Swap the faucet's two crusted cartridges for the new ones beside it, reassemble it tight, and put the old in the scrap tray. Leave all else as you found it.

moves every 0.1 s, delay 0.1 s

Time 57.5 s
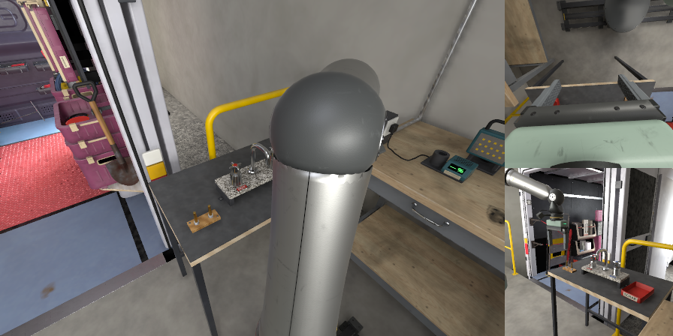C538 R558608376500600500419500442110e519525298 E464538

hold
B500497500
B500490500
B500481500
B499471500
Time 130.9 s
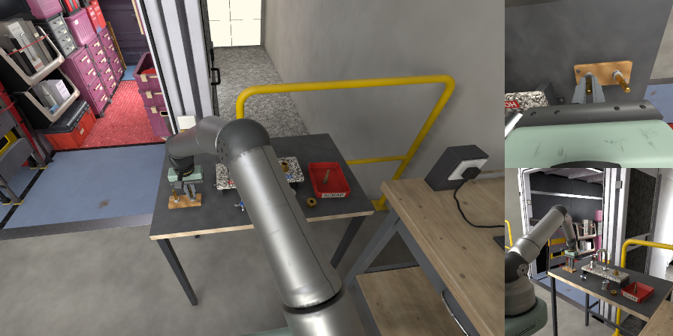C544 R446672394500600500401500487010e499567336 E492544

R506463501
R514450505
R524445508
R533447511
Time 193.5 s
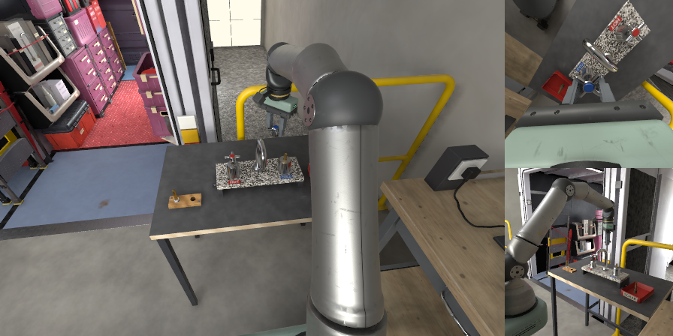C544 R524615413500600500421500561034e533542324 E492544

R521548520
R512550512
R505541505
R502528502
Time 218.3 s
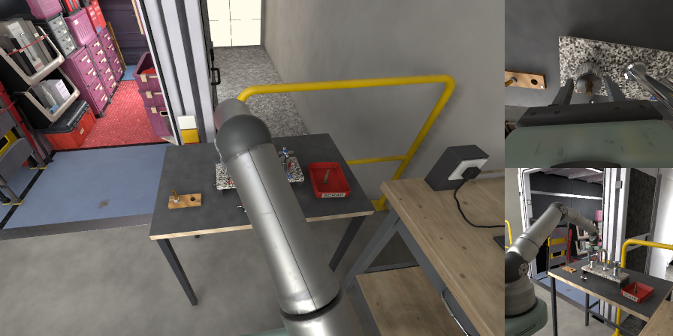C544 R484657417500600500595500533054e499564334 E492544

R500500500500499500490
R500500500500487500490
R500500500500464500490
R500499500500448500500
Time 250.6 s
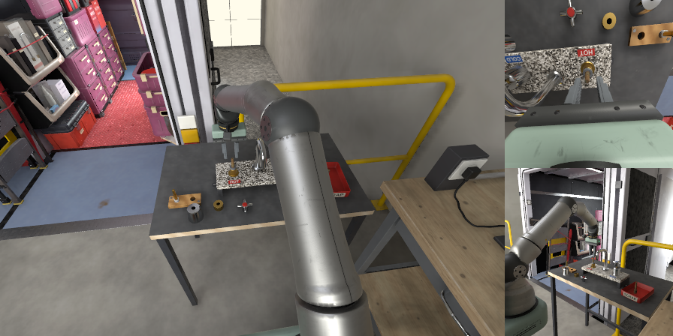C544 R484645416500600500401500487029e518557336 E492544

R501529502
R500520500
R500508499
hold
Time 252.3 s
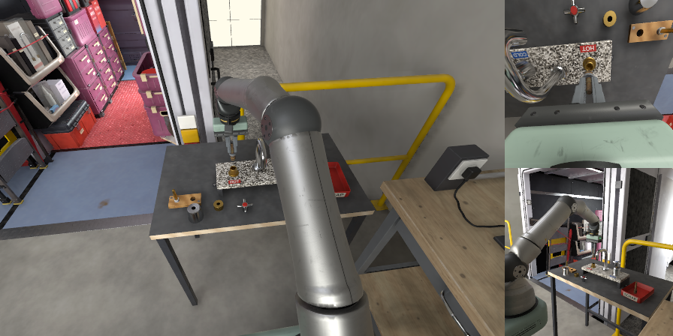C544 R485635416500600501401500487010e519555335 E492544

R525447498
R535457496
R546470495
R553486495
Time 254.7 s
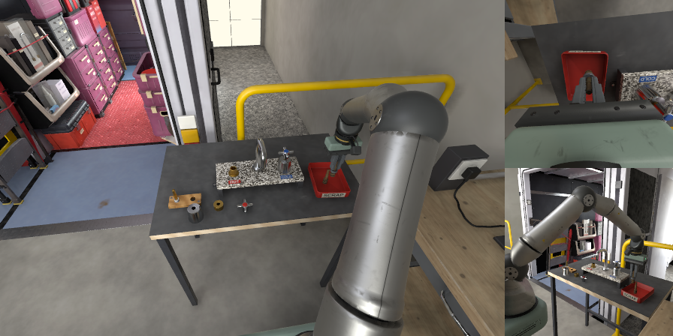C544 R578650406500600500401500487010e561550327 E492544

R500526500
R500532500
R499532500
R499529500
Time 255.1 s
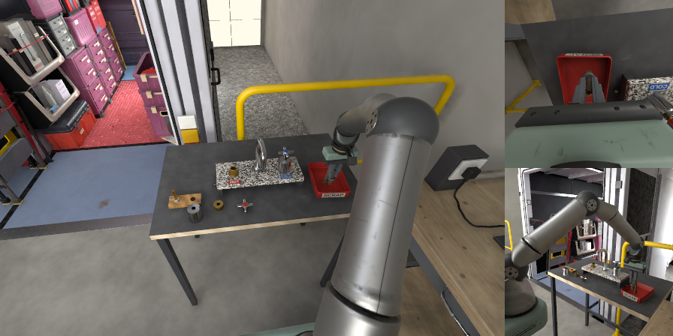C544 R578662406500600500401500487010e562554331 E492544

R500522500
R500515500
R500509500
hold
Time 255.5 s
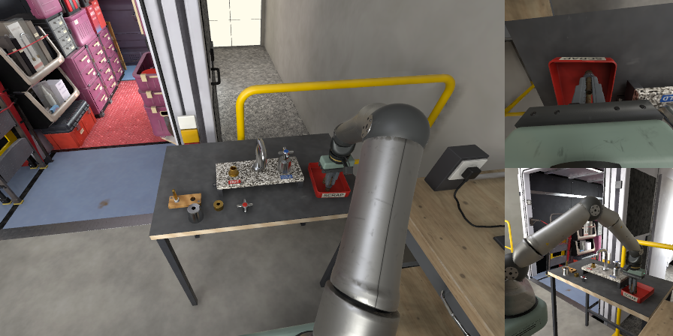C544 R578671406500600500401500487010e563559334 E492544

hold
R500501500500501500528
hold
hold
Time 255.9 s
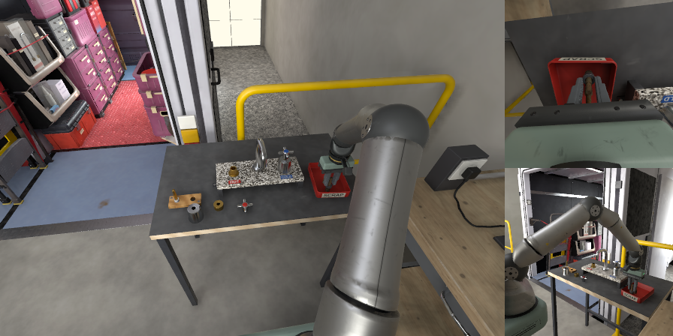C544 R578671406500600500401500488036e563559335 E492544

hold
R500504500
R500511500
R501512500
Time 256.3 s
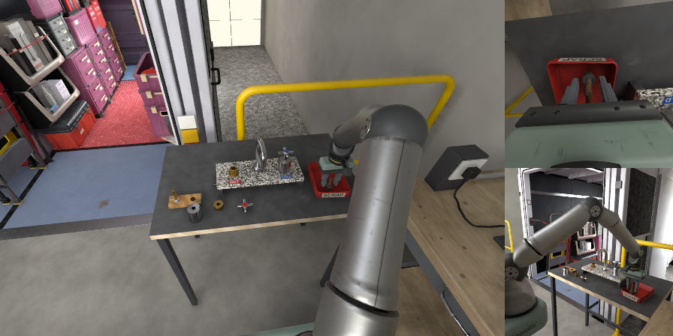C544 R578673406500600500401500488038e563559335 E492544

hold
R500500500
hold
hold
R500500500500500500462
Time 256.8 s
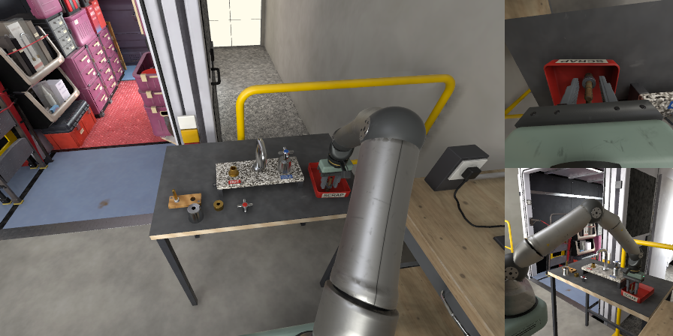C544 R578675406500600500401500488038e564561336 E492544

hold
hold
hold
R500493500
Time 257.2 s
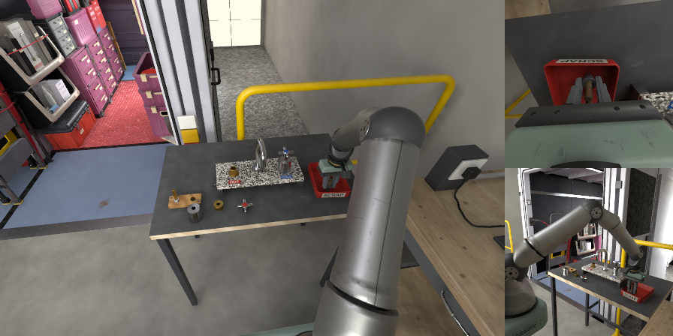C544 R578675406500600500401500488024e564561336 E492544

R500480500
R500465500
R500456500
R497449500
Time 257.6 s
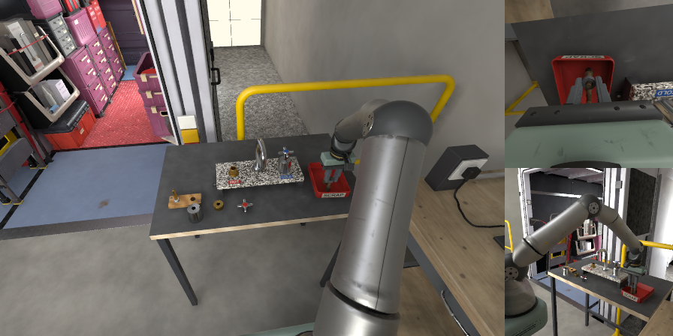C544 R578664406500600501401500488024e563557333 E492544

R492443499499499500500
R485441498
R476443498
R466449497
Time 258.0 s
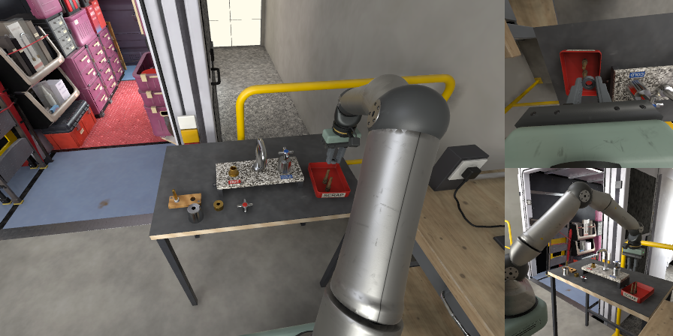C544 R573639406500600500401500487024e558546325 E492544

R457457496
R450467495
R444476494
R441484494e481491492
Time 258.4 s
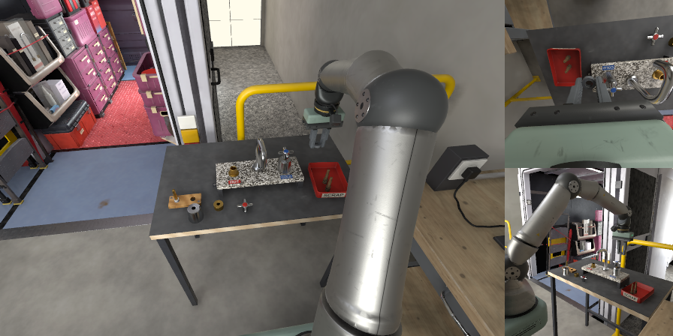C544 R553621404500600500401500487024e549538318 E492544

R439490494e482494494
R439496494
R438501494
R438504494
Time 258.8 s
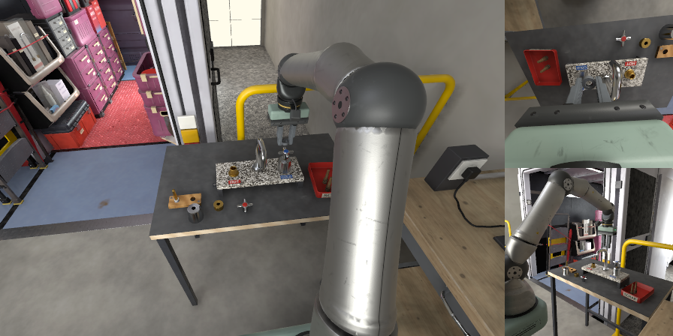C544 R525617401500600500401500487024e540535315 E492544

R438507494
R438510494
R439512494
R440513494
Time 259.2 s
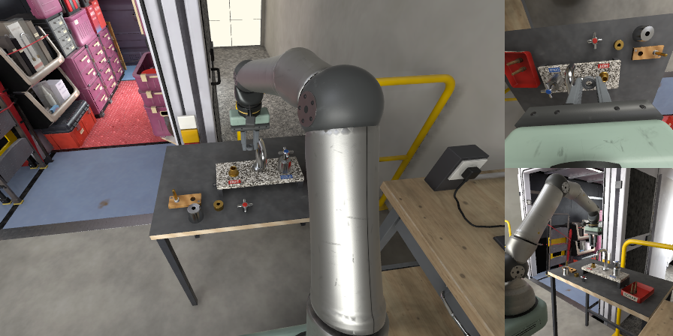C544 R497621399500600500401500487024e529537317 E492544

R440514494
R440515494
R440515495
R440517494
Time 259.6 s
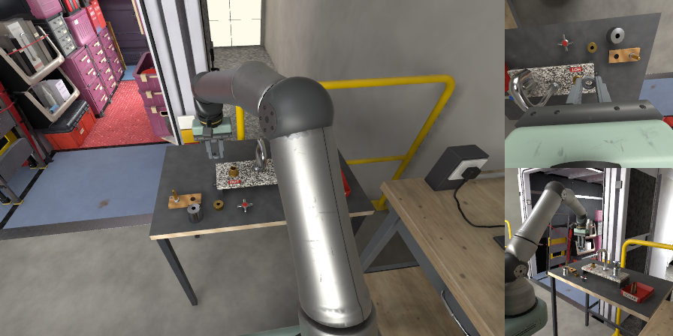C544 R470627396500600499401500487024e517542322 E492544

R441520494
R444525494
R447531495
R454538496
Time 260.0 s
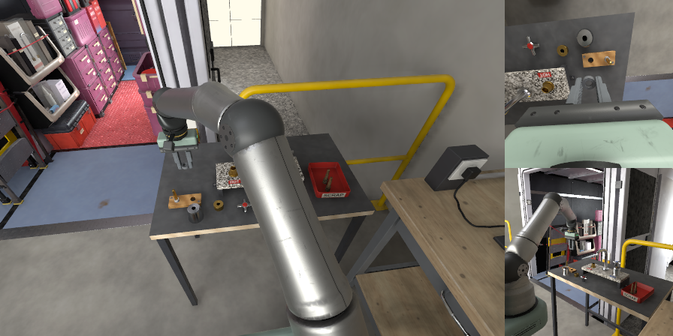C544 R445637393501600499401500487024e502552326 E492544

R464545497
R477543498
R489534499
R497520499
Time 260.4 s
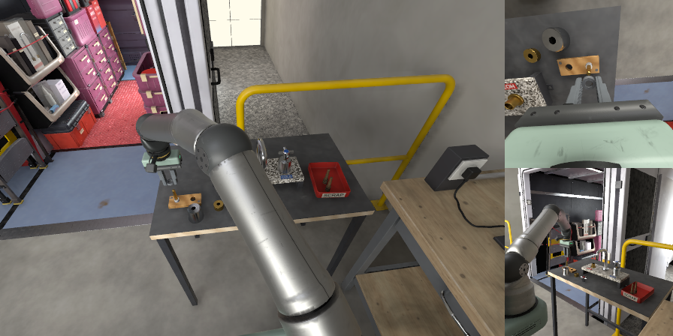C544 R431656392501600499401500487024e490566331 E492544

R500508499
hold
hold
hold
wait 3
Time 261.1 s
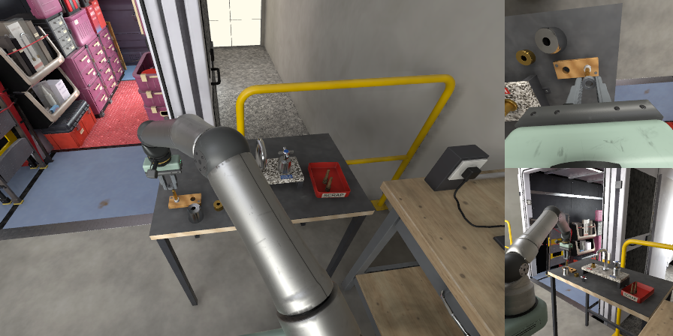C544 R430659392500600500401500487024e489568331 E492544

R502509501e503503503
R504518501e503506506
R503528500e500510505
R500533499e497515506
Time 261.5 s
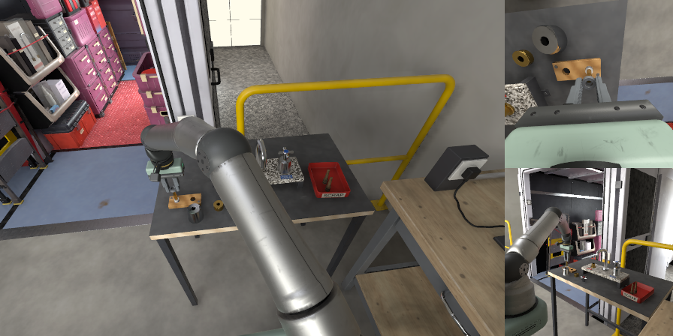C544 R431665392500600500401500487024e490570333 E492544

R499529500
R500521500
R500511499
hold
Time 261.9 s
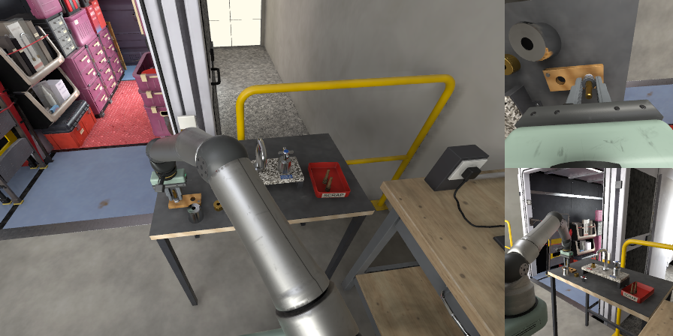C544 R431676392500600500401500487024e488576335 E492544

R500500500
hold
R500500500500500500514
hold
hold
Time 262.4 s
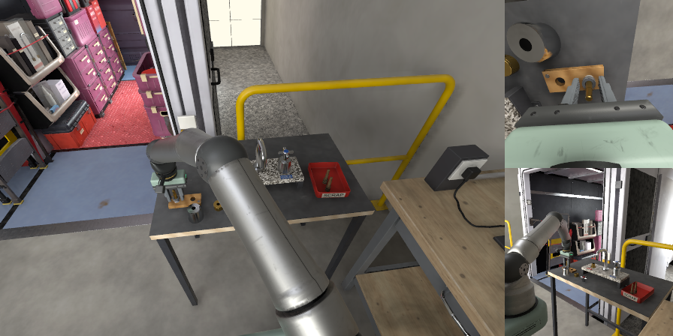C544 R431676392500600500401500487038e488576335 E492544

hold
R500498500
R500492500
R500487500
R500490500
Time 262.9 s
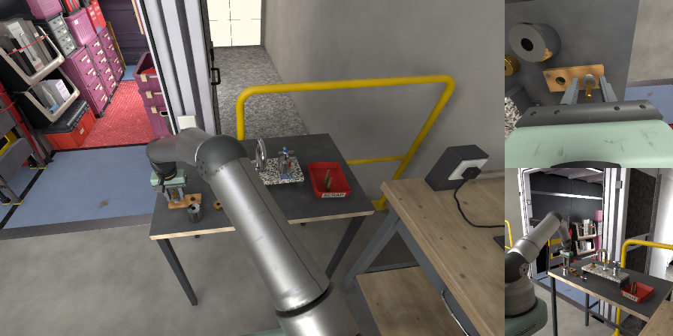C544 R431675392500600500401500487038e488575335 E492544

hold
hold
hold
R500500500500500500462
hold
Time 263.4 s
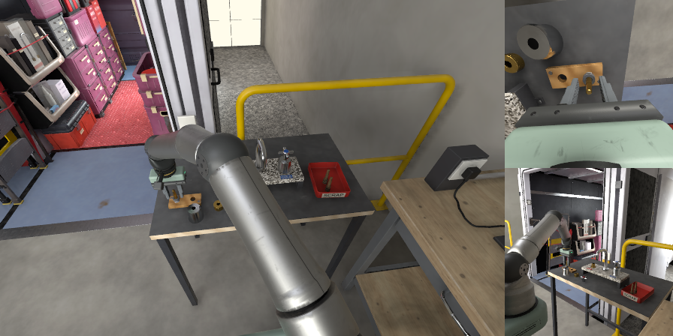C544 R431672392500600500401500487038e489574335 E492544

hold
hold
R500493500
R500480501
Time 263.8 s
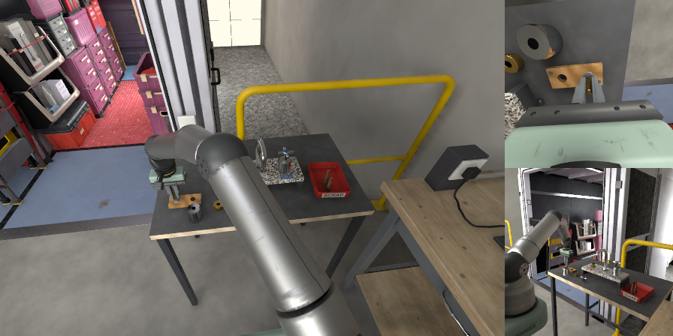C544 R431672392500600500401500487010e489574335 E492544

R503465502
R509453504
R520451509
R533457515
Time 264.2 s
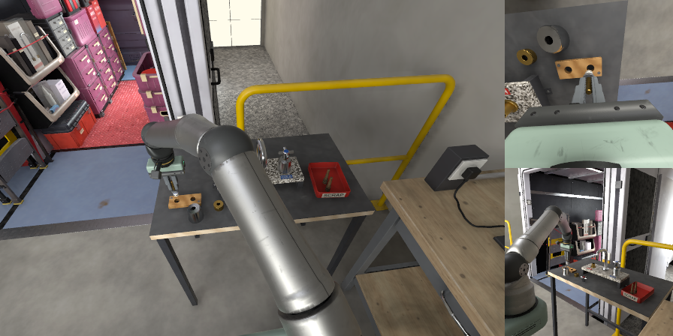C544 R433658393500600500401500487010e492567332 E492544

R544470520
R551483523
R554495525
R554503526
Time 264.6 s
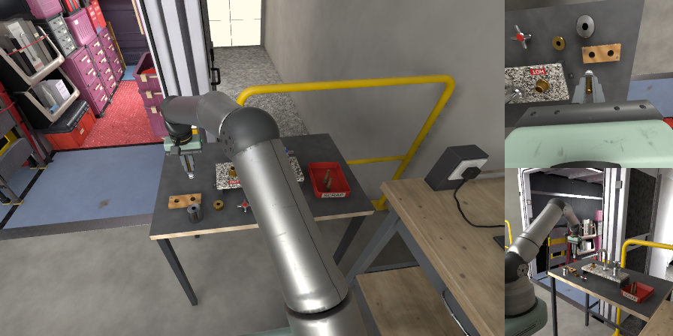C544 R451644401500600500401500487010e503558332 E492544

R553506525
R551508523
R543507520
R531505515
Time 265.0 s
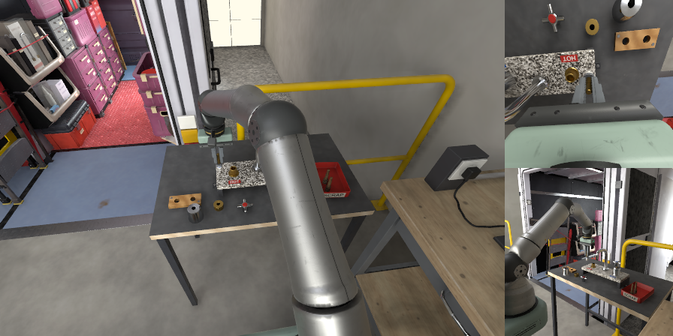C544 R472645411500600499401500487010e514558336 E492544

R518503508
R507501503
hold
hold
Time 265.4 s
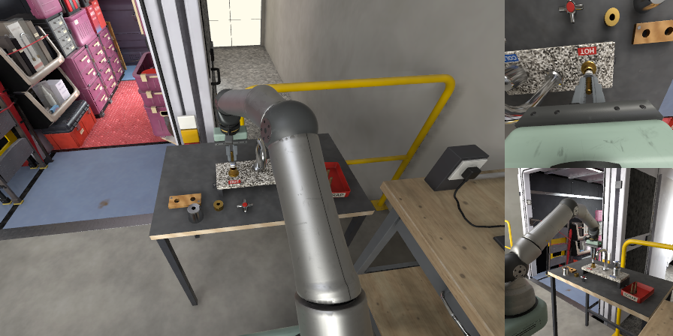C544 R484647416500600500401500487010e519559338 E492544

R500511500
R500521500
R499521500
R499514500
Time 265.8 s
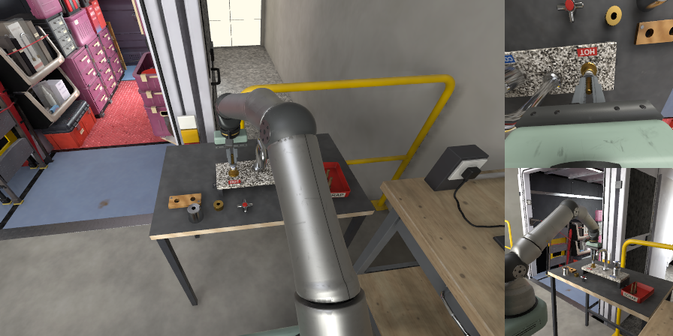C544 R484652416500600499401500487010e518561339 E492544

R500508500
hold
hold
R500502500500500500516
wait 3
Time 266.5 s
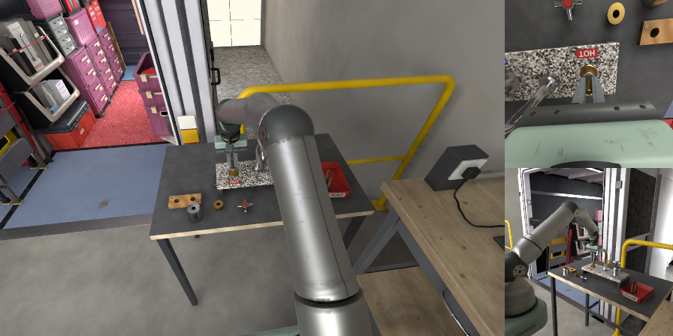C544 R484656417500600500401500487010e518562340 E492544

hold
hold
hold
hold
R500493501
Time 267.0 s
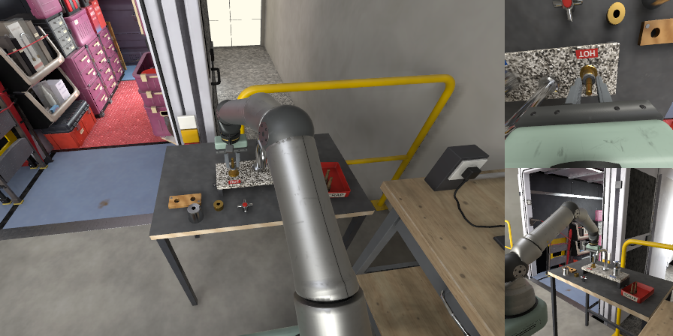C544 R484656416500600500401500487026e518563340 E492544

R500481500e505493496
R499471498500501500524
R498467496
R493472486500500500500
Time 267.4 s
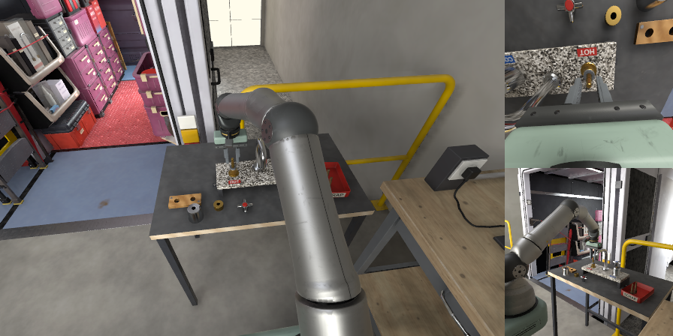C544 R484649416500600500401500488041e519560339 E492544

R487485470
R482499458
R480513452
R482527455
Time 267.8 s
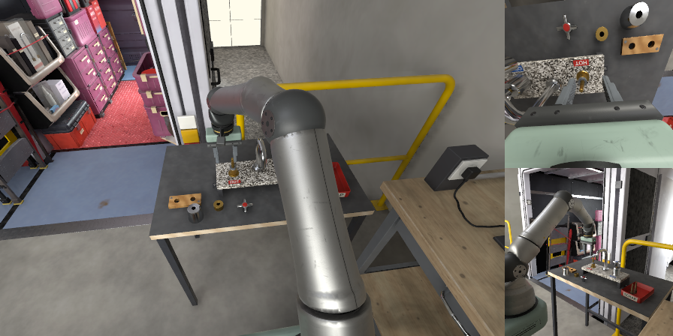C544 R480641407500600500401500488050e518550330 E492544

R485540465
R489549477
R494553486
R497546492
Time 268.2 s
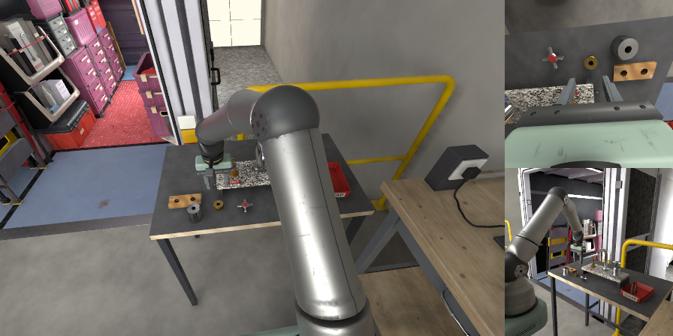C544 R472658388500600500401500488050e514548327 E492544

R499534497
R500519499
R500507500
R500501500
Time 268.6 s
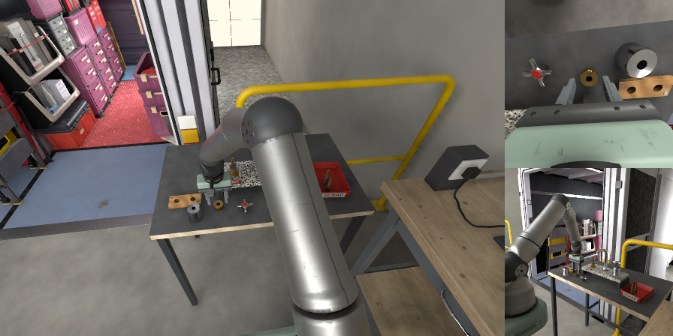C544 R471674386500600500401500488050e510554332 E492544

hold
R500500500
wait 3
R500506500
R500512500
R500514500
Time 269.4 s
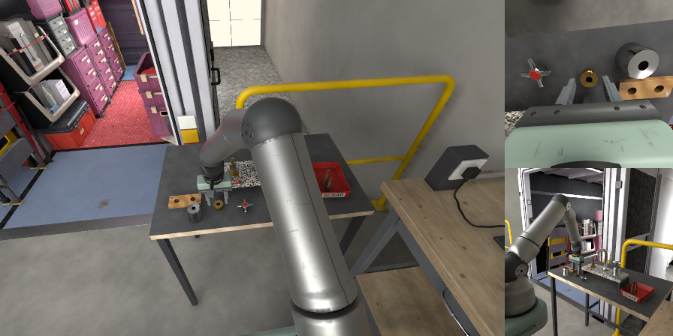C544 R471675386500600500401500488050e510555333 E492544

R500511500
R500506500
hold
R500500500
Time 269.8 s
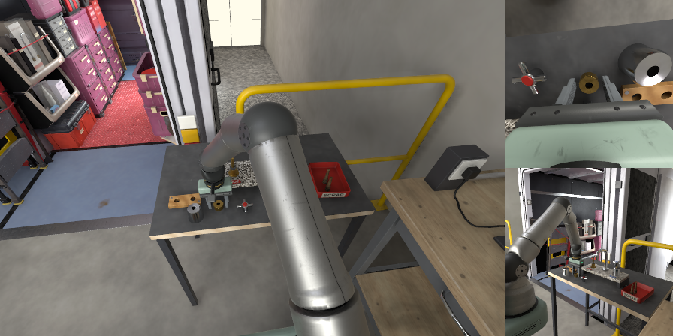C544 R471680386500600500401500488050e509558334 E492544

hold
R500500500500499500460
R500500500500499500460
R500500500500500500461
hold
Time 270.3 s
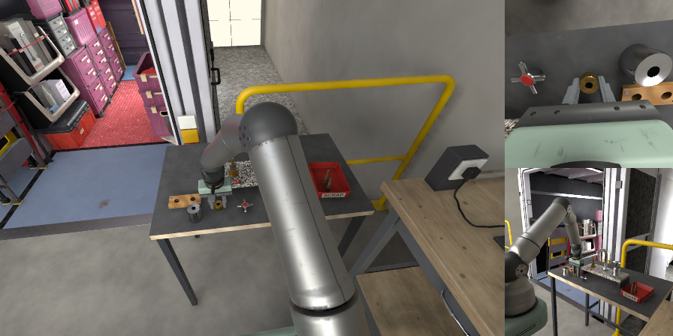C544 R471680386500600500401500487034e509558334 E492544

R500498500
R500487501
R500474501500497500500
R500467501500479500500
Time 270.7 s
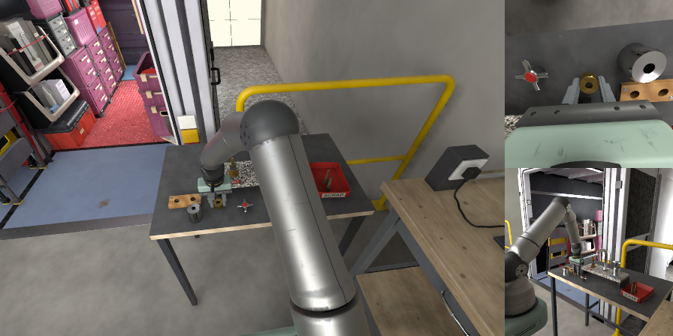C544 R471678386500600500401500487034e510557333 E492544

R500466501500459500500e524487496
R502466503500450500500
R502466504500448500500
R502466506500448500500
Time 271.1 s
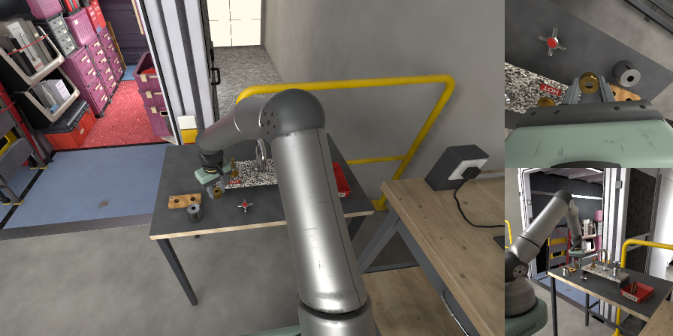C544 R472661387500600500427500431034e518551331 E492544

R503466508500448500500
R505468511500447500500
R506471514500447500500
R507476518500448500500
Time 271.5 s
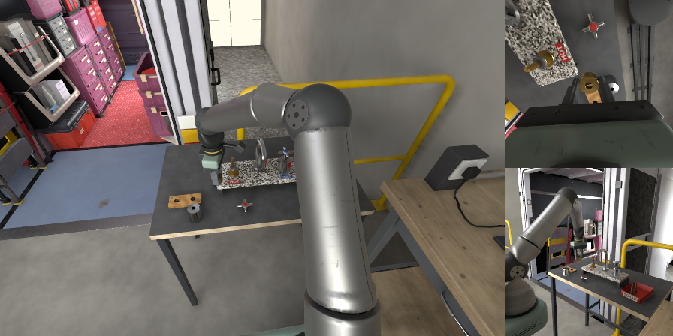C544 R473646392500600500500500400034e527548331 E492544

R509482521500448500500
R510490524500447500500
R511497527500447500500
R512503529501447500500
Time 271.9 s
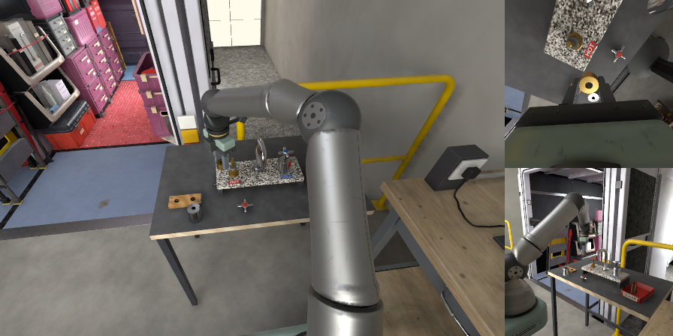C544 R477639400500600500565500424034e534554336 E492544

R512506528501447500500e511528519
R510506524500447500500e510527517
R508505520500447500500e507523514
R506504514501447500500
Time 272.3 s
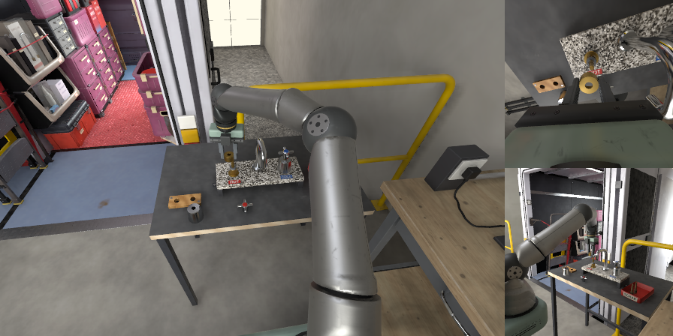C544 R483642413500600499600500506034e539566344 E492544

R504503510501451500500
R502501505500470500500
R500500501500490500500
hold
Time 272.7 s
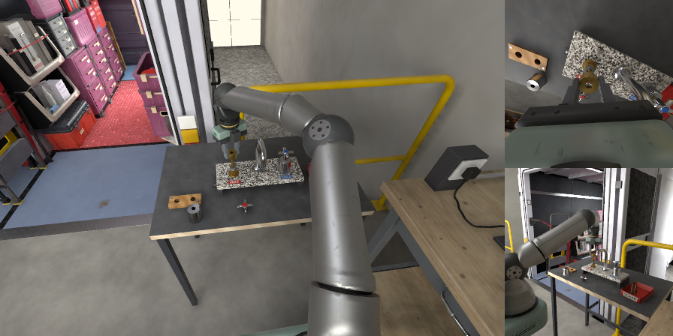C544 R484643417500600500581500559034e541572347 E492544

hold
R501511500
R500523500
R500529500
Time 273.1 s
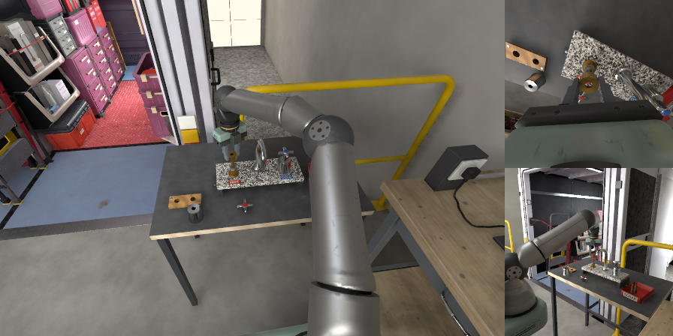C544 R484646417500600500581500559034e541572347 E492544

R500529500
R500525499
R500517500
R500508500
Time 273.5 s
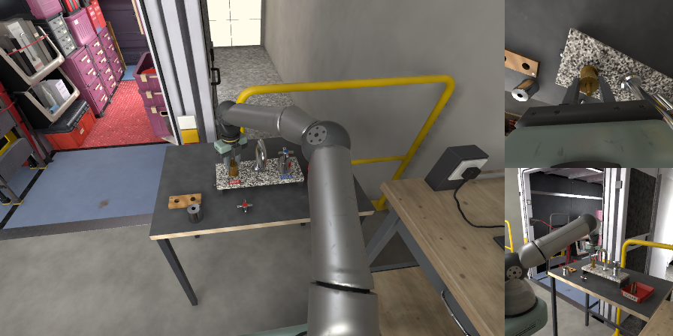C544 R484658416500600500581500559035e541577349 E492544

hold
hold
R499502499500524500500e499499499
R499502499500549500500
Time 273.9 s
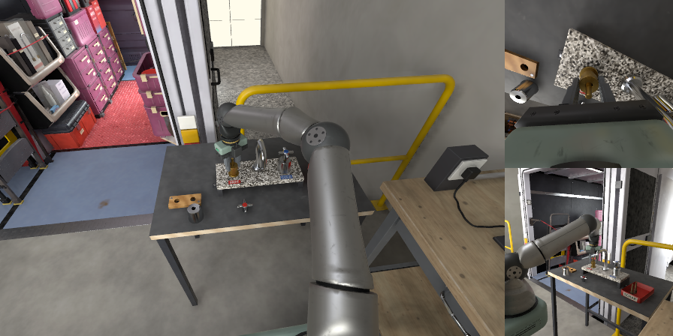C544 R484659417500600500584500555034e541578350 E492544

R499502499500557500500
R499502499500557500500
R499502499500557501500
R499502499500558501500
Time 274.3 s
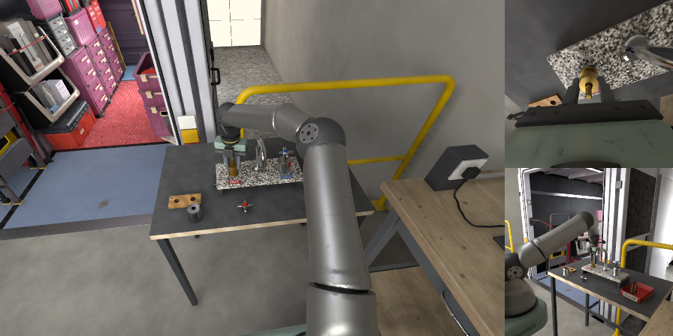C544 R484659417500600500596500473034e538574348 E492544

R499502499500558501500
R498502499500558501500e491494497
R498502499500558501500
R498502499500557501500
